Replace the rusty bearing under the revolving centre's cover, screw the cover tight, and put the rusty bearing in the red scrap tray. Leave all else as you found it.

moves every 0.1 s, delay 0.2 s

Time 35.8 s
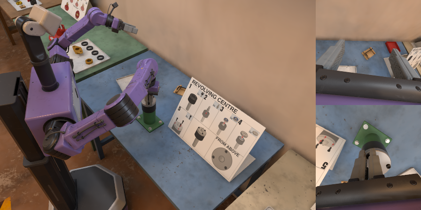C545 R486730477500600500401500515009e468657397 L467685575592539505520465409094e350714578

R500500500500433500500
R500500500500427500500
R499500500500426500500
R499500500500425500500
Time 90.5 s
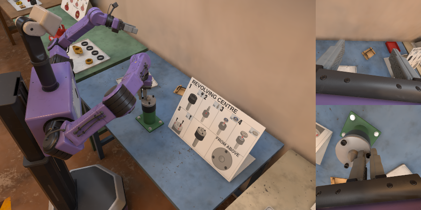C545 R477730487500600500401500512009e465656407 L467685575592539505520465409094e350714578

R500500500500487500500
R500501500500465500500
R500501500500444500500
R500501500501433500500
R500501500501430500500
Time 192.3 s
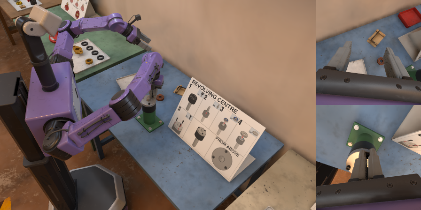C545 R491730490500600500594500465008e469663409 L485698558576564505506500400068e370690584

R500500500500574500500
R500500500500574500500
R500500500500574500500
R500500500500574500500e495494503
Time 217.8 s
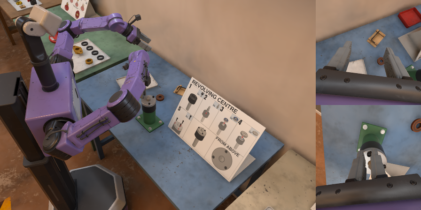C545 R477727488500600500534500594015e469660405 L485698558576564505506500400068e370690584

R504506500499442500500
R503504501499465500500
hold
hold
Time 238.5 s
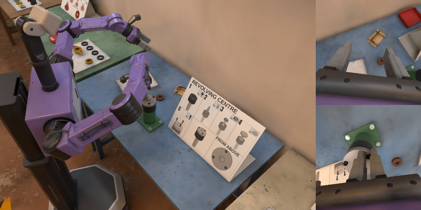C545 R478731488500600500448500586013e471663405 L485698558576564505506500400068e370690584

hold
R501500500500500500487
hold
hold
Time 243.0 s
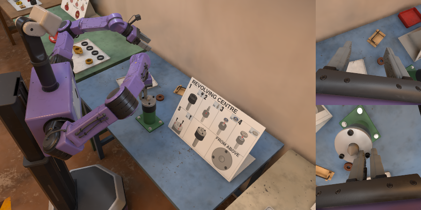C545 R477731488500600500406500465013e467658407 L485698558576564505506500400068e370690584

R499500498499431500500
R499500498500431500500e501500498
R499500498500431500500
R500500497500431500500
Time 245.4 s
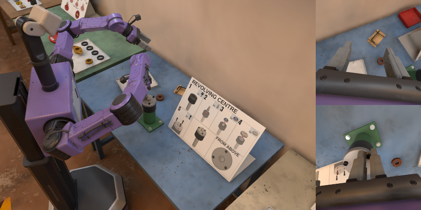C545 R478731488500600500448500585013e471664405 L485698558576564505506500400068e370690584

hold
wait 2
R501500500500500500487
hold
R501500500
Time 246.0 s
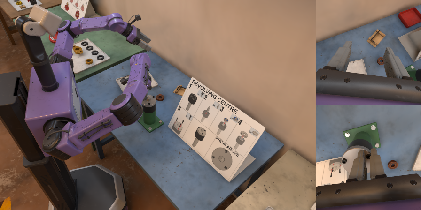C545 R478731488500600500443500582013e471664405 L485698558576564505506500400068e370690584

hold
R501500500500514500500e497496502
R501500500500537500500
R501499500500559500500
R501499500500570499500
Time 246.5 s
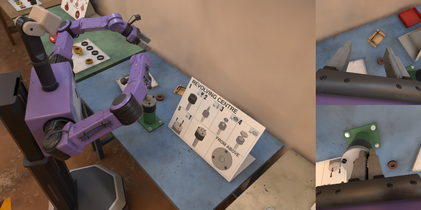C545 R478731488500600500445500583009e471663405 L485698558576564505506500400068e370690584

R501499500500574499500
R501499499500575500500
R501499499500575500500
R501499499500574500500
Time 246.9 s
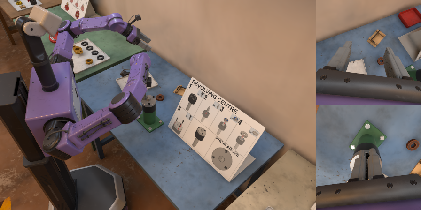C545 R477731488500600500516500599009e470662405 L485698558576564505506500400068e370690584

R501499499500574500500
R501499498500574500500
R500499498500575500500
R500499498500575500500e497494501
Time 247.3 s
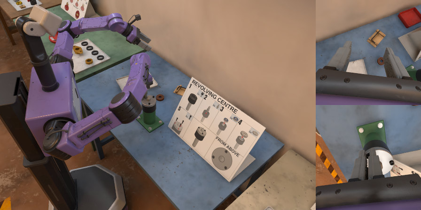C545 R478731488500600500587500550009e470662405 L485698558576564505506500400068e370690584

R500499498499575500500
R500499498499574500500
R500499498499574500500
R499499499500574500500
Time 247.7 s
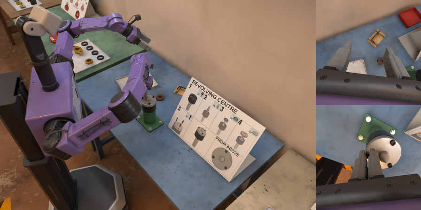C545 R478731488500600500593500464009e469661405 L485698558576564505506500400068e370690584

R499499499500574500500
R499499499500574500500
R499499499500574500500
R499499499500574500500
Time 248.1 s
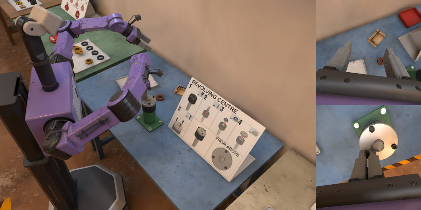C545 R478731488500600500530500405008e469660406 L485698558576564505506500400068e370690584

R499499499500574500500e496494502
R500499500500574500500
R500499500500574500500
R500500500500574500500
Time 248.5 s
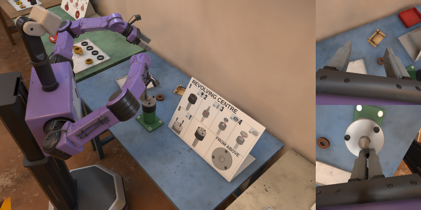C545 R478731488500600500445500416009e468659406 L485698558576564505506500400068e370690584

R500500500500561500500
R500500500500537500500
hold
hold
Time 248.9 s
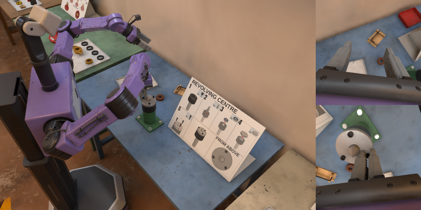C545 R478731488501600500401501487009e467658407 L485698558576564505506500400068e370690584

hold
hold
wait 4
R500500500500500500510 L500500500500500500526
R500500500500500500506
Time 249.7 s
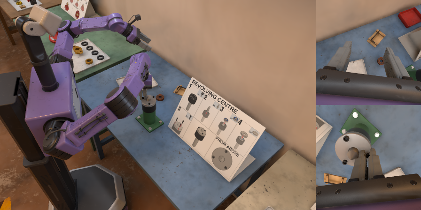C545 R478731488500600500400500500009e467657407 L485698558576564505506500400068e369690584

hold
hold
R500492500 L505505499500501500500
R500477499 L513515497500504501500
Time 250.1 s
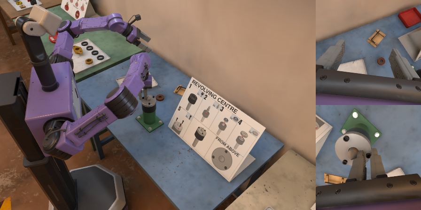C545 R478731488500600500400500500015e467657407 L485698558576564505506500400094e369690584

R500462500502493498500 L524528495500507502500
R501454501505481495500 L531538494500510503500
R504458499507466491500 L536543493501512503500
R510467493509455487500 L539546492501513502500
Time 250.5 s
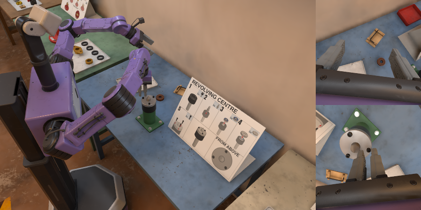C545 R478722488502600501400502496015e465655406 L491704557575566501501500400094e372688584

R517481484508450483500 L540547491501514502500
R523492476507448480500 L541549491500514502500e538498496
R527499471505448478500 L541548491500514502500
R528502469503448476500 L541549492500513501500
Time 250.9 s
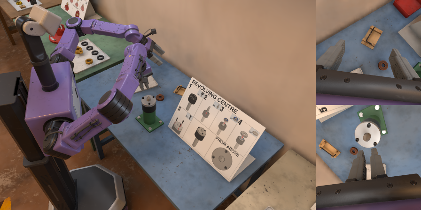C545 R482712485514598515417520448015e464651396 L504720554572568490485501401094e382685584

R528503469501450473500 L540548493500513501500
R528503468500451470500e493514445 L540547493500513501500
R527502468498453468500 L538544493500513500500
R527501468496454467500 L534540493500512500500
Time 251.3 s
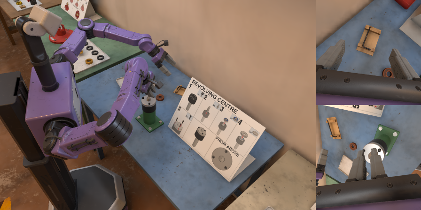C545 R491712474528591532472539412015e464655376 L518737551568570478469500405094e398686581

R527502468494456465500 L529535494500510500500
R528501468493458462500 L524528495500508500500
R526501469492461462500 L517520496500505499500
R523500472491466464500 L509511498500503499500
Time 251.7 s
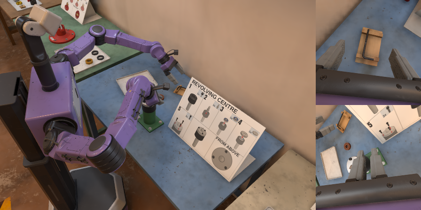C545 R501713463540578547538533413015e460662358 L530751549563571469456500410094e412692575

R517500479493476472500
R509500489496487484500
R503500496498495494500
hold
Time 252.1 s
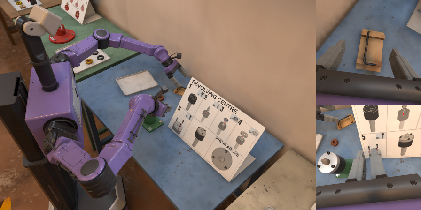C545 R509713454549565558575502434015e454671344 L533755548562571467453500412094e417697572

hold
hold
R500500500 L509505495500500500460
L518512491500500500460
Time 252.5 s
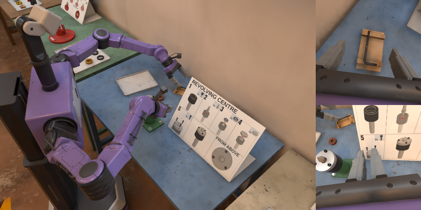C545 R509713454550564558577499436015e453672343 L533755548562571467453500412094e417697572

L525518488500500500460
L524519488500500500473
L519518491
L513518493
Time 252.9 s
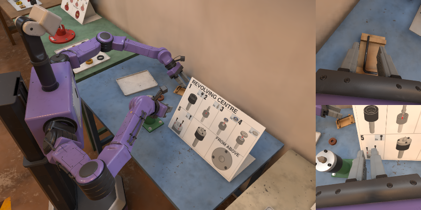C545 R509713454550564558576500435015e453672343 L539759545562571466453500412027e422699569

L508518497
L504516498
L501510500
hold
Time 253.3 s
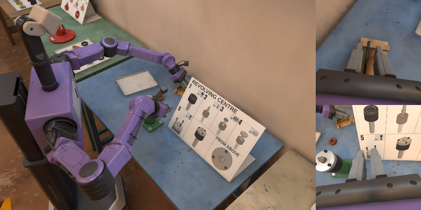C545 R509713454550564558576500435015e453672343 L544765543562571466453499412026e428704563

hold
L500500500
hold
hold
L500500500500500500474
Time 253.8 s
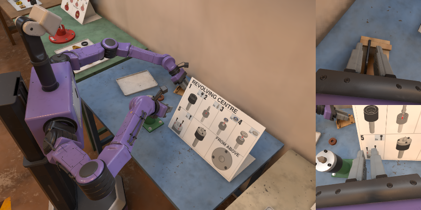C545 R509713454550564558576500435015e453672343 L544767543562571466453500412026e429705562

hold
hold
hold
L500499500
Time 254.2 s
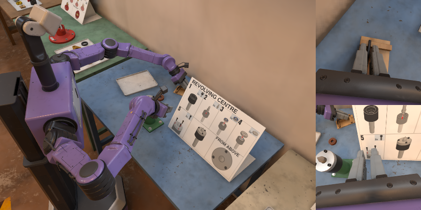C545 R509713454550564558576500435015e453672343 L544767543562571466453500412005e429706562

L500496500
L500492500
L500487500
L500485500
L500481500
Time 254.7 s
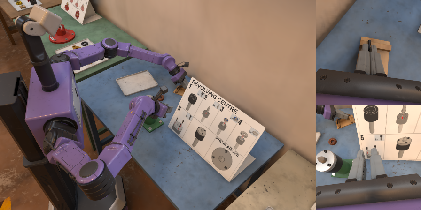C545 R509713454550564558576500435015e453672343 L544766543562571467453500412005e429705562

L500480500
L499485500
hold
hold
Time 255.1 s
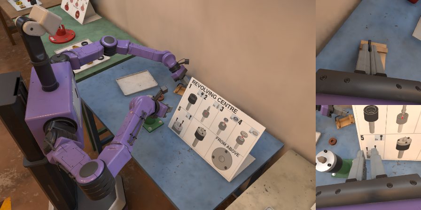C545 R509713454550564558576500435015e453672343 L544760543563571467453500412005e428702564

hold
R494495502492499505500 L493492489502508496500
R486489503483497511500 L485482478503515493500
R480483505476496515500 L475472466505523488500
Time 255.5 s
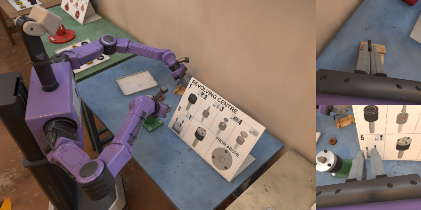C545 R509713454549565558576500435015e453672343 L544758543562571466453500412005e428701564

R476481505474495516500 L470467460505527485500
R476481505474494517500 L467464455505530482500
R477481503475494518500 L466462452505531480500
R478481503475494518500 L465461451505531479500
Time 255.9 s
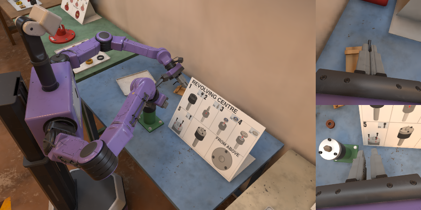C545 R503708455535585540580496440015e455661352 L535749532562564454433513427005e421699570

R478480503476494518500 L464460450505530477500
R478480504477494517500 L464460451504529476500
R480482503480495516500 L464460451503527474500
R486488502487497511500 L464460452503526473500
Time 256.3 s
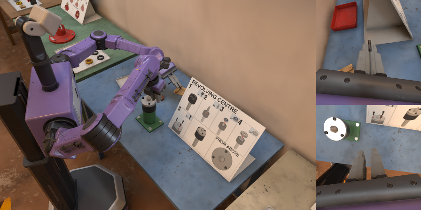C545 R495701456513598515585497447015e456650368 L523736515557552437418537456005e413700575

L464460451503525471500
L463460451502524470500
L463460451501522469500
L463460452500521469500
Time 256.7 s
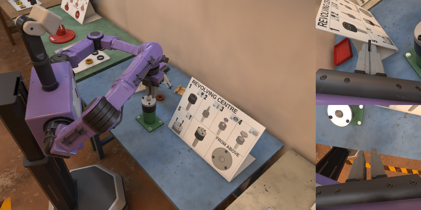C545 R490697457500600500587500450015e456645380 L511722499550538422425564483005e408703578

L462461453500520468500
L459467453499519466500
L455476453498517464500
L453487452497515464500
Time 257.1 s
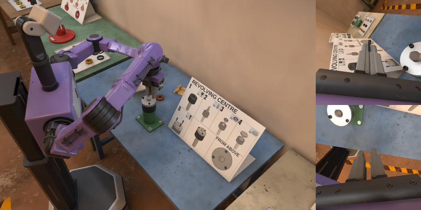C545 R490697457500600500587500450015e456645380 L498709482540521411452588500005e407707578

L456495452496513465500
L470500451496509475500e513527486
L486502453498505487500
L500502458
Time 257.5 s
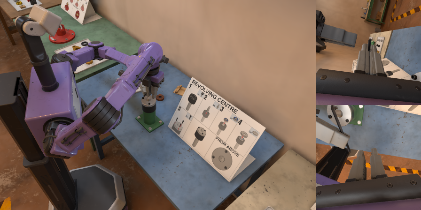C545 R490697457500600500587500450015e456645380 L482704466529503404494600502005e406717576

L505501466
L505501479
hold
hold
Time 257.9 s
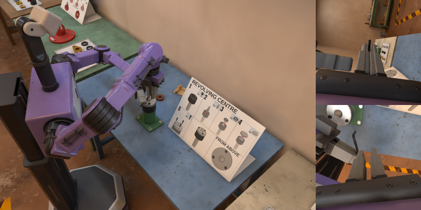C545 R491697457500600500587500450015e456645380 L481705451526500404501600500005e415720570

hold
hold
R498505510500500500505
R495510519
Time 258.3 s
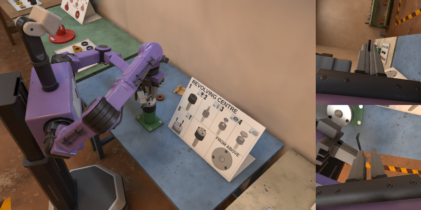C545 R490697457500600500587500450015e456645380 L481705450527500404500600500005e417719569

R494517522
R496521517
R498522509
R499520503
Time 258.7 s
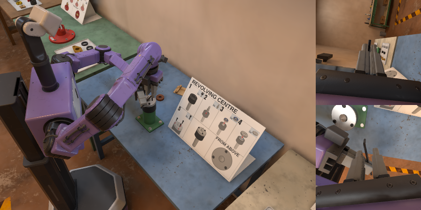C545 R489701462500600500587500450020e457646384 L482705450527500404500600500005e417719569

R500513500
hold
hold
hold
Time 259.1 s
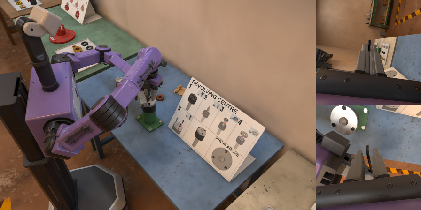C545 R489707464500600500587500450020e460648385 L482705450527501404500600501005e417719569

hold
R500500499500500500480
hold
hold
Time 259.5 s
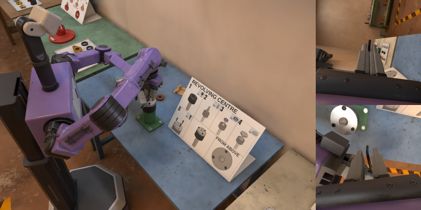C545 R489708464500600500587500450017e460648385 L482705450527500404500600501005e417719569

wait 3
L500499500500500500540
L500499500500500500540
L500500500500500500540
L500500500500500500540
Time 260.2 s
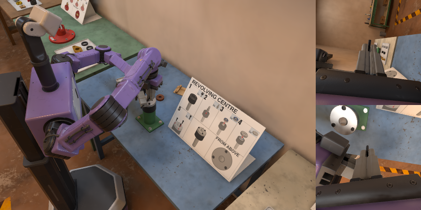C545 R489708464500600500587500450004e460648385 L482705450527500404500600500013e417719569

L500500500500500500540
L500500500500500500512
hold
hold
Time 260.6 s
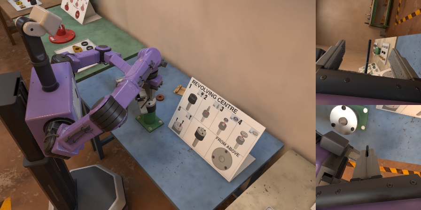C545 R489708464500600500587500450004e460648385 L482705450527500404500600500092e417719569

L498500507
L494499520
L490500536
R499499501 L487502548499500501500
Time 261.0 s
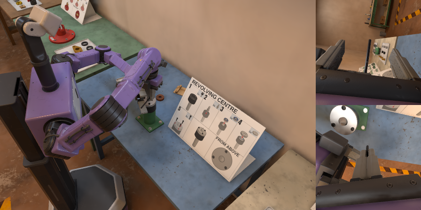C545 R489708464500600500587500450004e460648385 L481705451527501404500600501094e417719569

L489510553498500512500
L493521552495500530500e459493519
L499531549493499546500e466485517
L502538547491498555500
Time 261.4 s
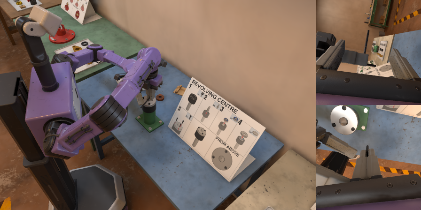C545 R489707464500600500587500450004e460648385 L478707467527501404493600499094e404721575

L503539547491496557500
L503540548490495558500
L503540547491494557500
L503540546491493557500
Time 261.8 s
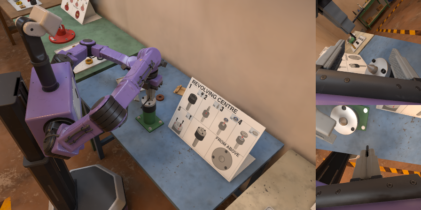C545 R489707464500600500587500450004e460648385 L478719484527509404435575489094e393716581

L505537534492493551500
L508534515494493541500
L510527491496495527500
L512518473498498514500
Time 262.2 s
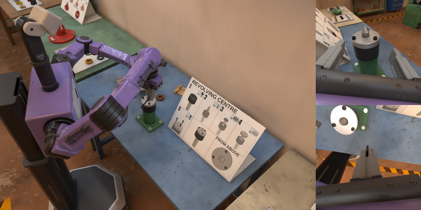C545 R489707464500600500587500450004e460648385 L479733499526516405404518477094e388713583

L511511464
L510507465501500501500
L508506470
L506504476
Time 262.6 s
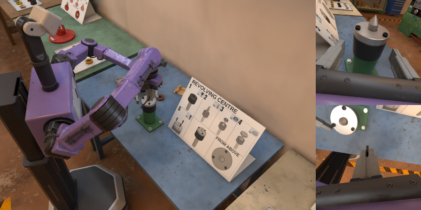C545 R489707464500600500587500450004e460648385 L483739490525518405403499474094e395715580

L504504483
L502502491
hold
hold
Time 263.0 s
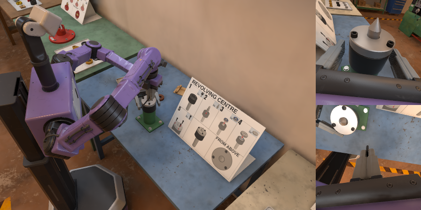C545 R489707464500600500587500450004e460648385 L485741482526519405404500474094e401718578

hold
R496498512500486500500 L500500500500500500469
R493498524500472500500
R492508530500463500500
R493521527500465500500
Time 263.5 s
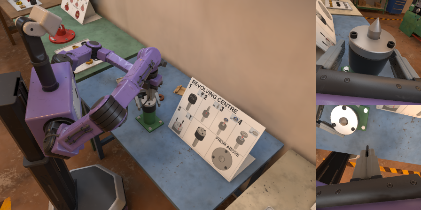C545 R489707464500600500588500453004e460648386 L486741482526519405404500473092e401718578

R496530517500473500500
R497529510500483500500
R498525505500491500500
R499520503
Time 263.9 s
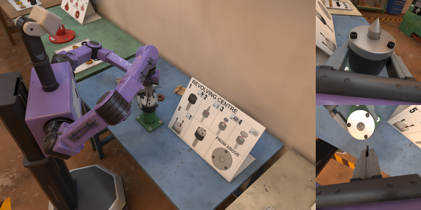C545 R486713474500600499600500492004e463651394 L486741482526519405404500474074e401718578

R500513501
hold
hold
hold
